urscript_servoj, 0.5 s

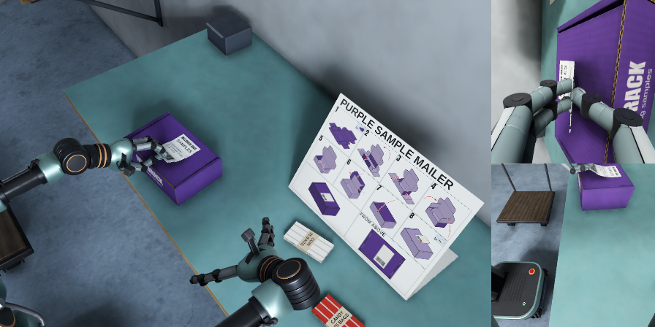R joints 22 14 78 70 -101 5, 522 -143 157, -4 83 -56, 100 6 1, 126, tips 0 -102 126, 12 101 130, -12 102 129. L joints -11 5 105 17 -32 -8, 560 228 104, 88 -13 -46, -47 -4 -88, 0, tips 0 6 145, 12 -7 146, -12 -7 146. Torso joints 851. Base. Camera 198 -635 1150, 38 51 -77, 80 -60 0
servoj([0.3863, 0.2374, 1.3546, 1.2140, -1.7544, 0.0803]) # right
rq_move(0) # right
set_thumb([0.000, -0.102, 0.126]) # right
set_index([0.012, 0.101, 0.130]) # right
set_middle([-0.012, 0.102, 0.129]) # right
servoj([-0.1998, 0.0828, 1.8360, 0.3008, -0.5540, -0.1352]) # left
rq_move(255) # left
set_thumb([0.000, 0.006, 0.145]) # left
set_index([0.012, -0.007, 0.146]) # left
set_middle([-0.012, -0.007, 0.146]) # left
set_torso([0.851])
set_base([0.000, 0.000, 0.0000])

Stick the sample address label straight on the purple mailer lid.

set_index([0.012, 0.102, 0.129]) # right
servoj([-0.1795, 0.0874, 1.8449, 0.2809, -0.6452, -0.0964]) # left
set_thumb([0.000, -0.004, 0.140]) # left
set_index([0.012, 0.002, 0.142]) # left
set_middle([-0.012, 0.002, 0.142]) # left
set_base([0.000, 0.000, -0.0001])
